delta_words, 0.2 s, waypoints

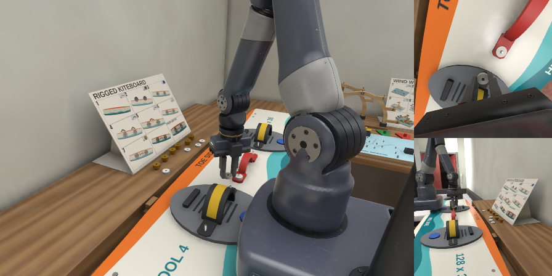R 74 405 638, 0 100 0, 94 0 34, 24. Base. Camera 477, 1 42 91, 100 -3 0

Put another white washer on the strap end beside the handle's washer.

R right 7 down 2 near 6 tipaway 0 close 23
